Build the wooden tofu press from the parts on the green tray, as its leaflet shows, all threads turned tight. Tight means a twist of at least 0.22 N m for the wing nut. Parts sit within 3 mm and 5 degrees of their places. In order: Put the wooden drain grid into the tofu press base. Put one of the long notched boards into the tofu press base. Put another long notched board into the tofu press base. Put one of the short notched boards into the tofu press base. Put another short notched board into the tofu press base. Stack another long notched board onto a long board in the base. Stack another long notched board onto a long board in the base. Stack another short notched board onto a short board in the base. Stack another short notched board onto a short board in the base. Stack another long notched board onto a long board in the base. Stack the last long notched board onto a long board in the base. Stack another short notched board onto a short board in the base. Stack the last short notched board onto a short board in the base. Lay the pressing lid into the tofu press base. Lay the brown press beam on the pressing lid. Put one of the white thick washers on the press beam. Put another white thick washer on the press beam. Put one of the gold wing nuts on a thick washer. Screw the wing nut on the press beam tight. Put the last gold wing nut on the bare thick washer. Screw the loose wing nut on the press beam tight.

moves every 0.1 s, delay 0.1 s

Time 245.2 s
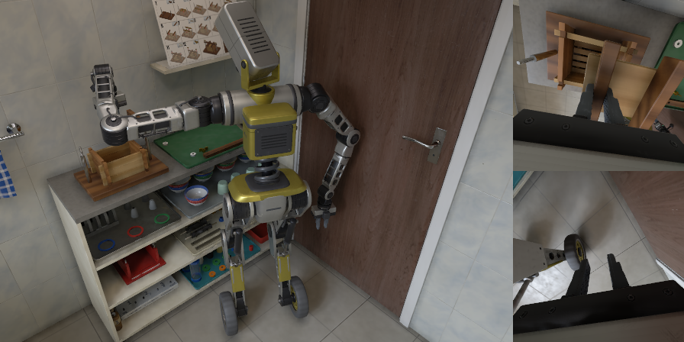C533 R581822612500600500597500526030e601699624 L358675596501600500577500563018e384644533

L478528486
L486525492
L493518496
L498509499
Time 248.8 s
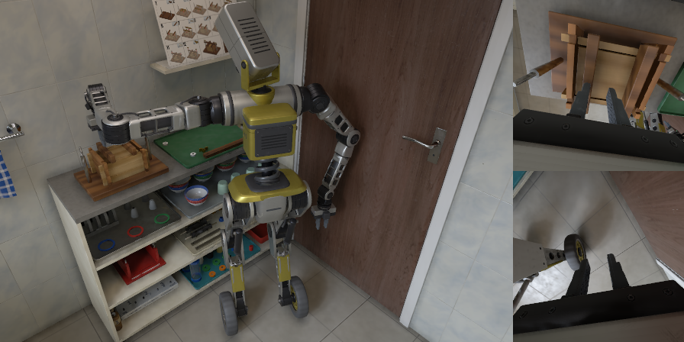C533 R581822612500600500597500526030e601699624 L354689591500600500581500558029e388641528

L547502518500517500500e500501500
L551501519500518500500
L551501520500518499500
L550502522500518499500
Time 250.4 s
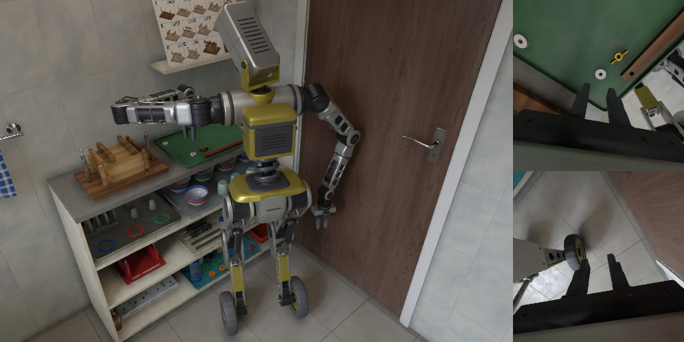C533 R581822612500600500597500526030e601699624 L428709636499600500589500454029e377651583

L547519511500518499500
L547517510500518499500
L543514510501517500500
L536513509501514500500
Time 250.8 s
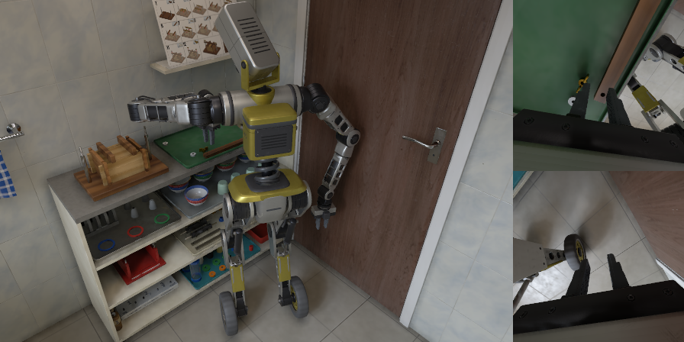C533 R581822612500600500597500526030e601699624 L449717642500600500573500432029e385659603

L524513506500510500500e516506521
L512513503500505499500
L505507502500502499500
hold
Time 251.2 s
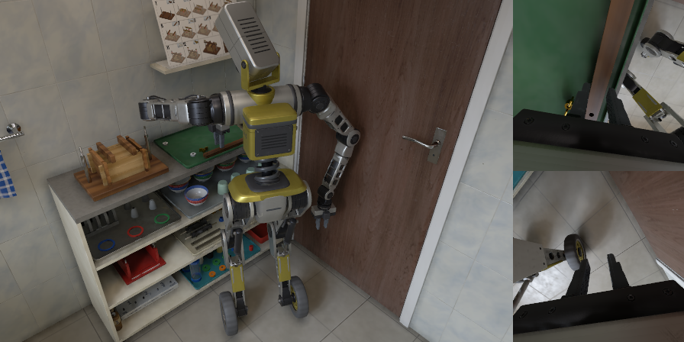C533 R581822612500600500597500526030e601699624 L457723644500600500564500424029e392662613

hold
hold
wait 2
L499500499
hold
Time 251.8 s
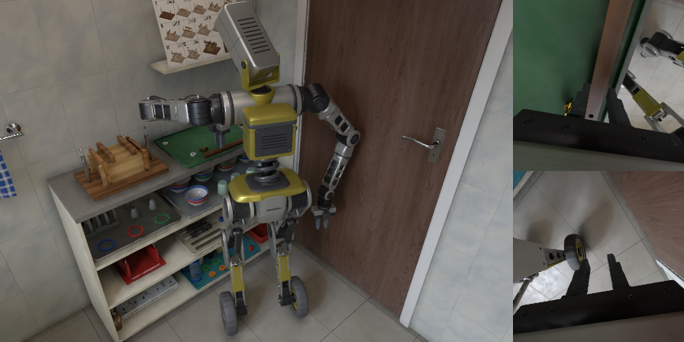C533 R581822612500600500597500526030e601699624 L458723644500600500564500423029e392663613

hold
hold
L501502500500500500503
L501503501
L500506501
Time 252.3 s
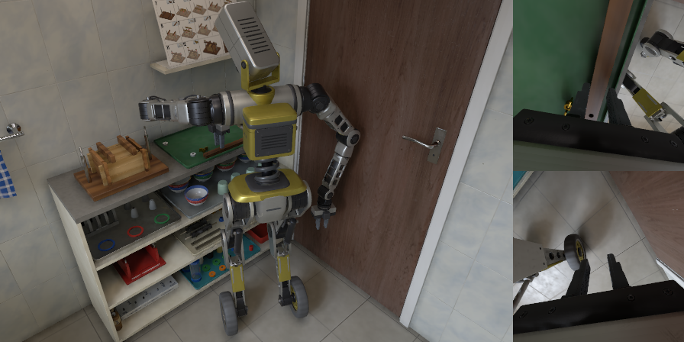C533 R581822612500600500597500526030e601699624 L458723644500600500564500423032e392663613

L500510500
L500511500
L500509500
L500507500
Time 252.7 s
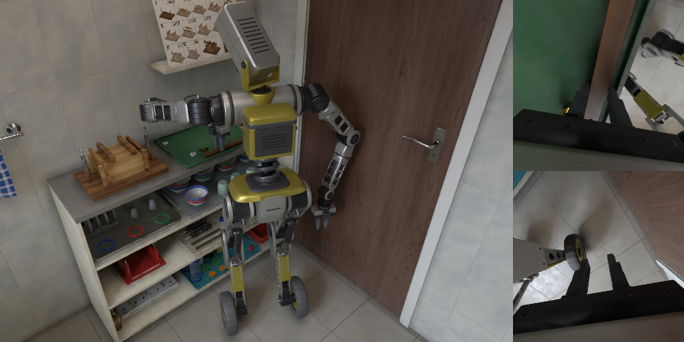C533 R581822612500600500597500526030e601699624 L458727644500600500564500423032e393665613

L500505500
L500503500
hold
L500501500
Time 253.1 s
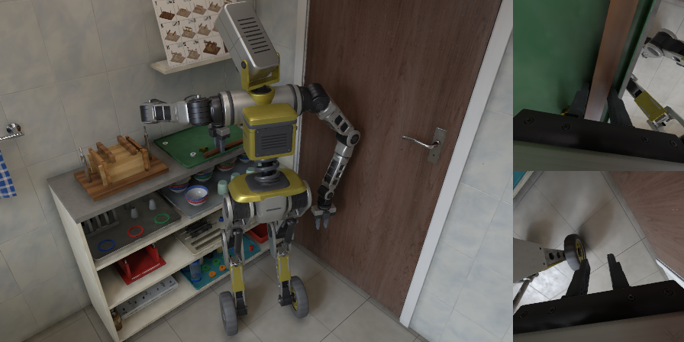C533 R581822612500600500597500526030e601699624 L458729644500600500564500423032e393666613

hold
hold
hold
L500499500500500500468
hold
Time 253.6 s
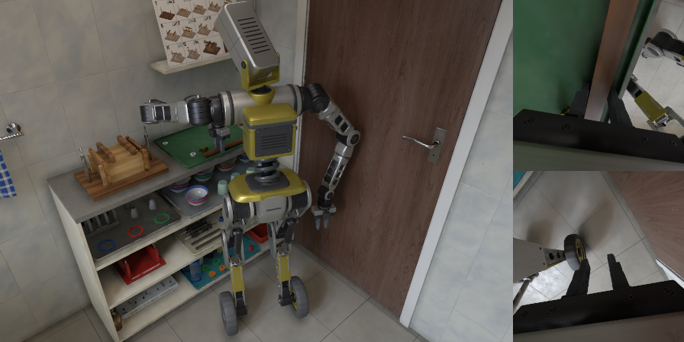C533 R581822612500600500597500526030e601699624 L458729644500600500564500423032e393666613

L500500501
hold
L500500500
hold
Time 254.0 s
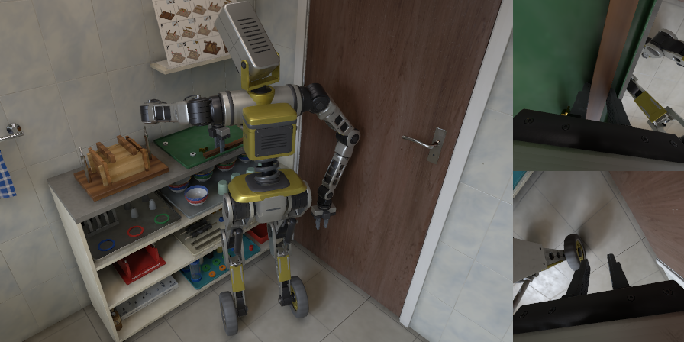C533 R581822612500600500597500526030e601699624 L458729644500600500564500423027e393666613

hold
L500491500
L499482500
L496480499
L490482497
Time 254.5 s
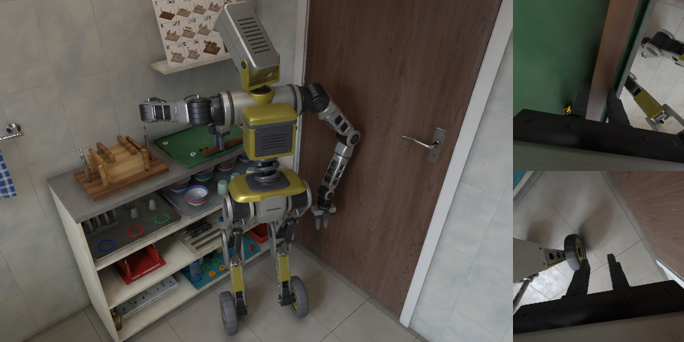C533 R581822612500600500597500526030e601699624 L457724644500600500564500423027e393664613

L479482494
L467482491
L458480490500499500500
L453479489
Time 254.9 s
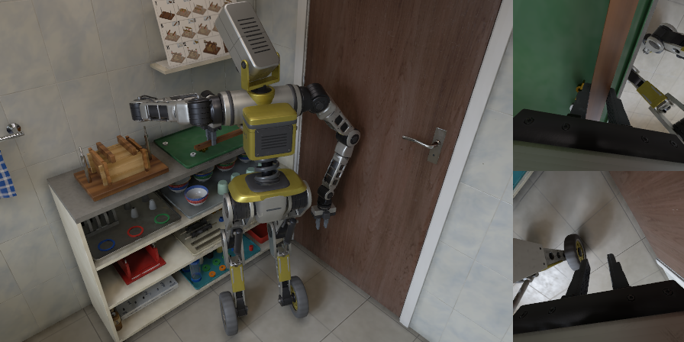C533 R581822612500600500597500526030e601699624 L449718642500600500564500423027e386659605

L452477489500499500500
L452475488500499500500
L453474485500498501500
L455474482
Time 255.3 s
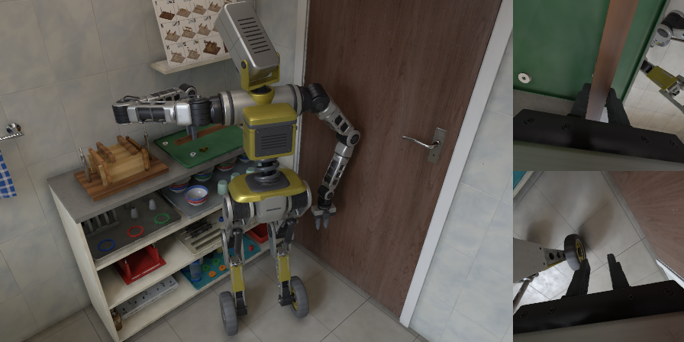C533 R581822612500600500597500526030e601699624 L425706636500600500566500424027e377652585

L457475478500499500500
L458475474500499500500
L461476470
L463477467
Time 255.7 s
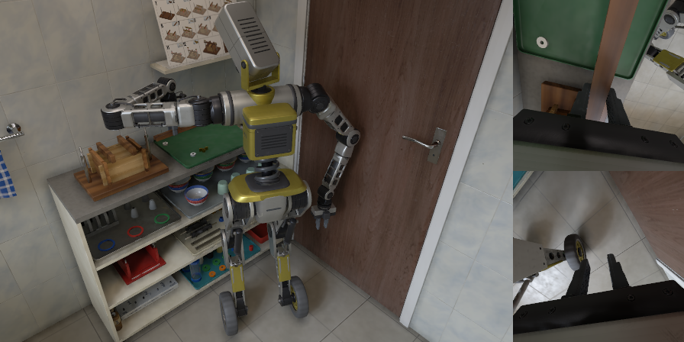C533 R581822612500600500597500526030e601699624 L407695625500600501567500426027e375646563

L464479464
L464480463500501500500e514499453
L464481463500502500500
L462483465500502500500
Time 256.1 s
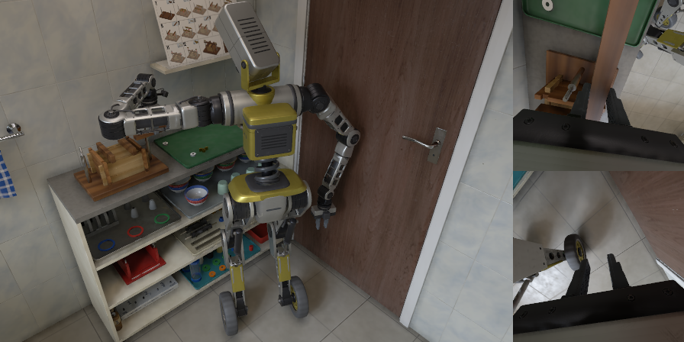C533 R581822612500600500597500526030e601699624 L392686609500600501566500425027e381643541

L457485470499502501500
L454487474499502500500
L451489478500502500500
L449490480e505488494
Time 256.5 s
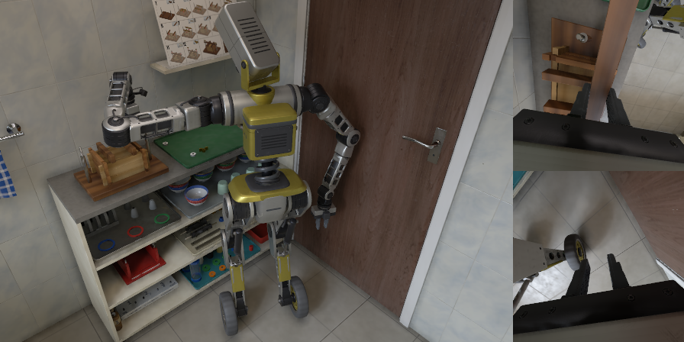C533 R581822612500600500597500526030e601699624 L373680596501600500563500423027e387643528

L449491481e502487498
L451492482e498492504
L458496485499499501500
L467501489499498501500
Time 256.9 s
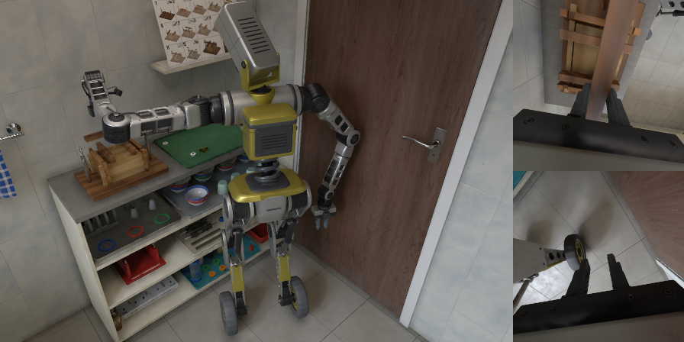C533 R581822613500600500597500526030e601699624 L352676587501600501563500422027e388639527

L478506493
L488510497
L495507499
hold
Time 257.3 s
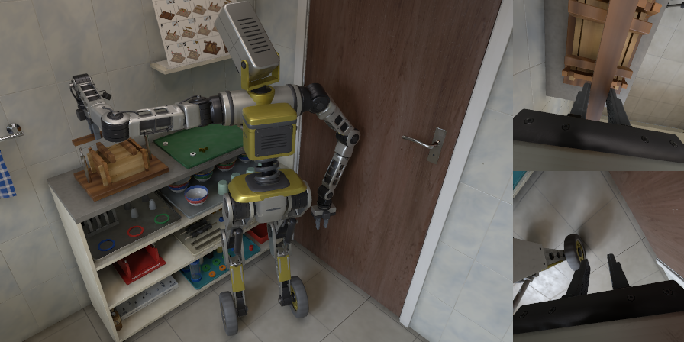C533 R581822612500600500597500526030e601699624 L344679584500600500564500423027e387639529

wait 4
L501500501
hold
L500500501
hold
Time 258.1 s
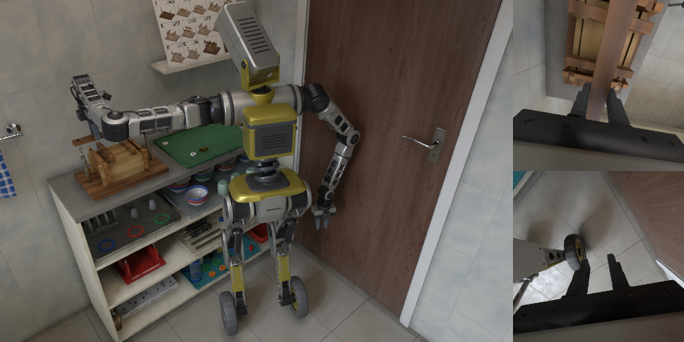C533 R581822612500600500597500526030e601699624 L344679585500600500564500423027e387639529

hold
L500502500
L499504499
L499506499
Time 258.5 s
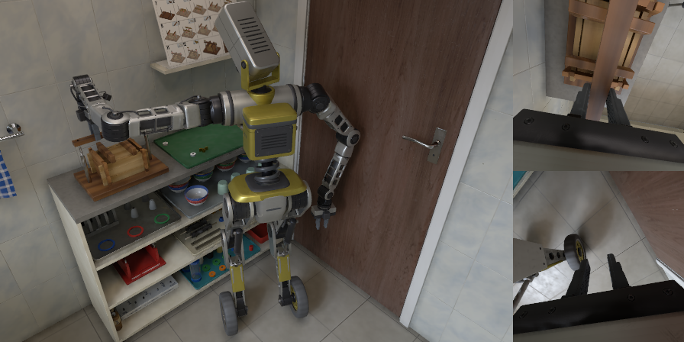C533 R581822612500600500597500526030e601699624 L343680585500600500564500423027e387639529

L499506500
L500506500
L500505500
L500505500
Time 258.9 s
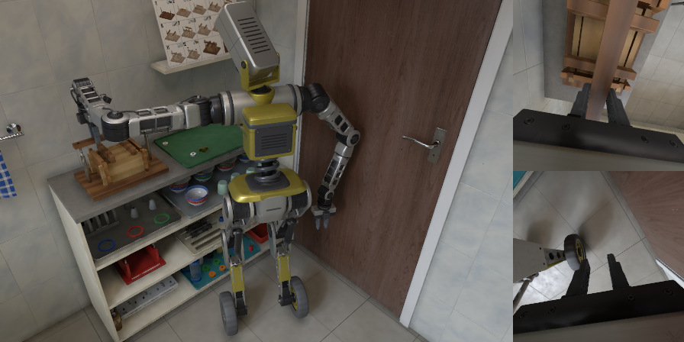C533 R581822612500600500597500526030e601699624 L343682585500600500564500423027e387639529

L500505500
L501504500
hold
hold
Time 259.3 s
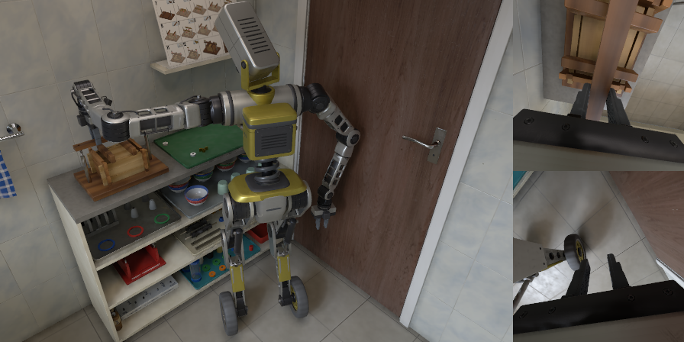C533 R581822612500600500597500526030e601699624 L343684585500600500564500423027e387639528

hold
L500505500
L500511500
L500513500
L500513500
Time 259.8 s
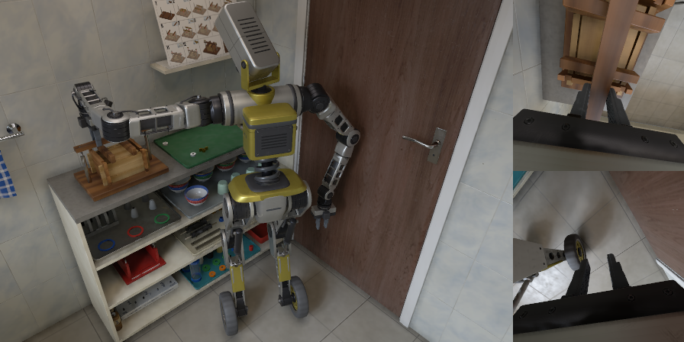C533 R581822612500600500597500526030e601699624 L343687585500600500564500423027e388639528

L500511500
L500509500
L500506500
L500504500
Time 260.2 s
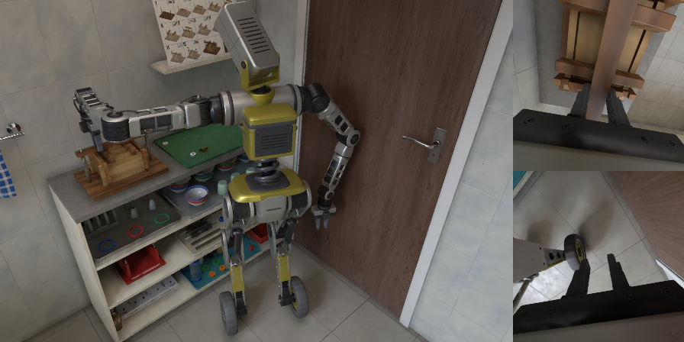C533 R581822612500600500597500526030e601699624 L343692585500600500564500423027e388639528

hold
hold
L500501500500500500511
hold
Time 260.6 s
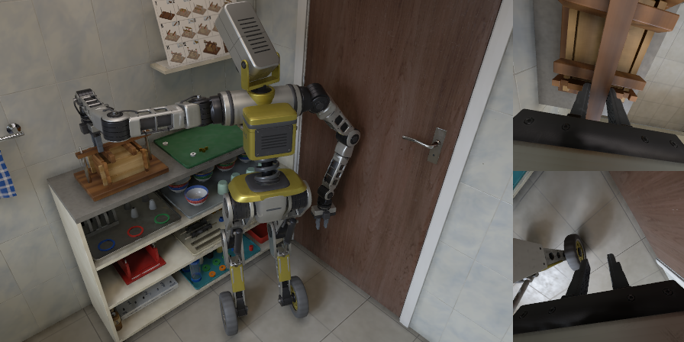C533 R581822612500600500597500526030e601699624 L343693585500600500564500423027e388639528

hold
hold
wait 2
L500491500
L500483500
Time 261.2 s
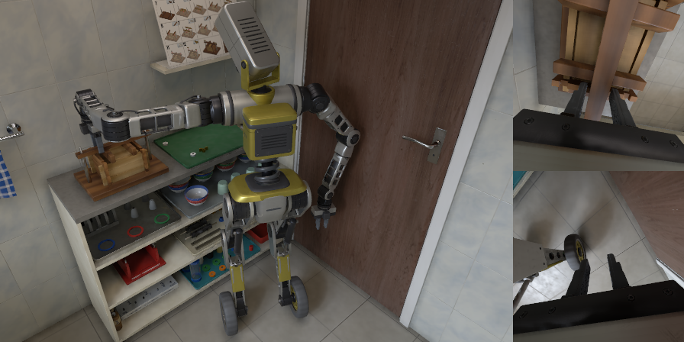C533 R581822612500600500597500526030e601699624 L343693585500600500564500423038e388639528

L504483502
L510486506
L520489513500501500500e499503501
L529492520500502500500e499504501
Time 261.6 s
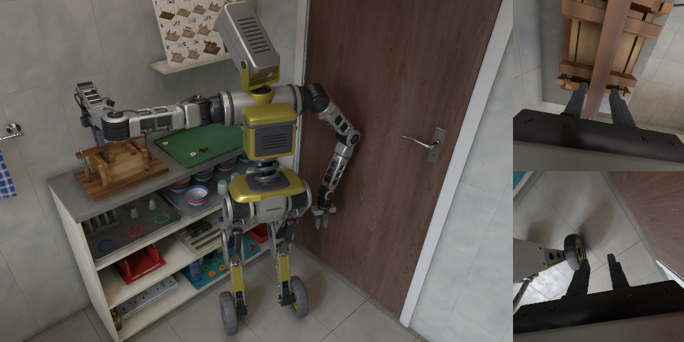C533 R581822612500600500597500526030e601699624 L346686586500600500564500423038e388638528

L538493525500503500500e497504504
L544492529500503500500
L546490530500504500500
L546488530500504499500
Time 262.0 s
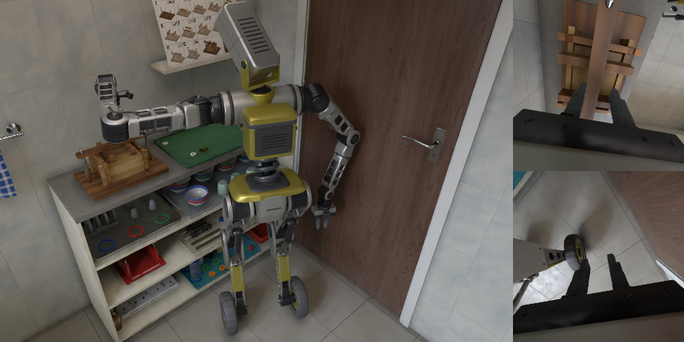C533 R581822612500600500597500526030e601699624 L363682598499600500561501421038e386640530

L546488530500504499500
L545491530500504499500
L541499527
L537508524500501499500
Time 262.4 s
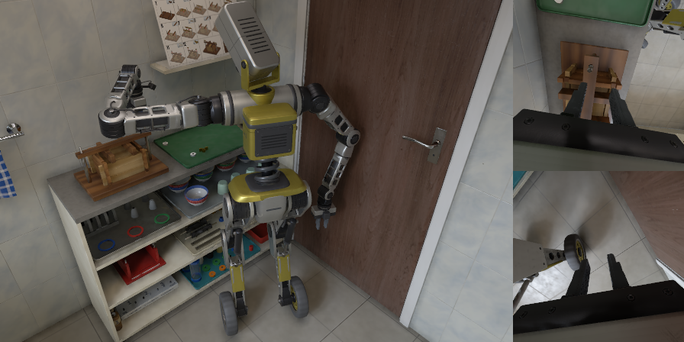C533 R581822612500600500597500526030e601699624 L380678609499600500556501417038e381641540

L535519523
L535529523500498500500
L534537521500497500500
L532541519500496499500
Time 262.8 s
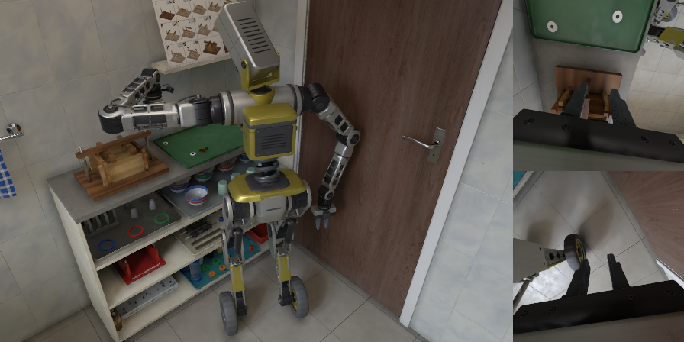C533 R581822612500600500597500526030e601699624 L398687621499600500557500418038e377643552

L532541518501496499500
L532541518501497500500
L533541517500497500500
L535539516500497500500
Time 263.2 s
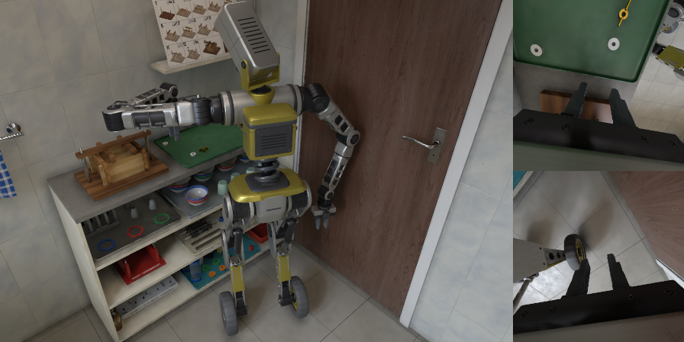C533 R581822612500600500597500526030e601699624 L412705629499600500562500421038e375649565

L533536514e504517535
L528532512501499499500e506516529
L519525508
L511518503500499500500
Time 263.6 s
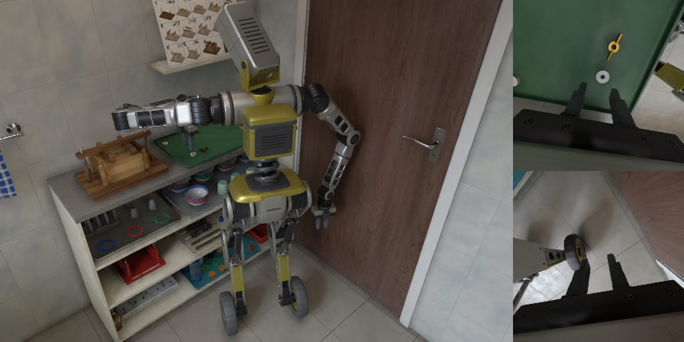C533 R581822612500600500597500526030e601699624 L425721635500600500564500423038e377657580

L504510501
hold
L500500500
hold
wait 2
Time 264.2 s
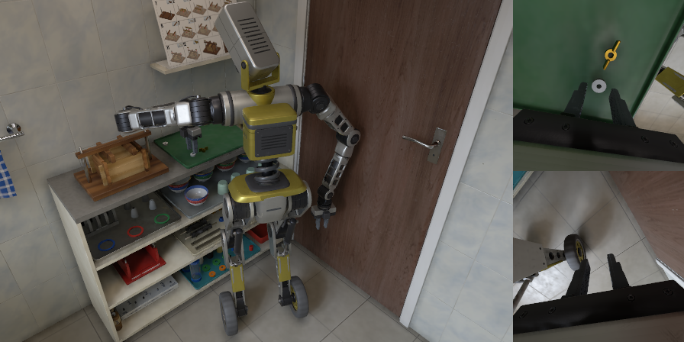C533 R581822612500600500597500526030e601699624 L427724635500600500564500423038e378660583

L500504500
L501508500
L501510500
L501509500
L500507500
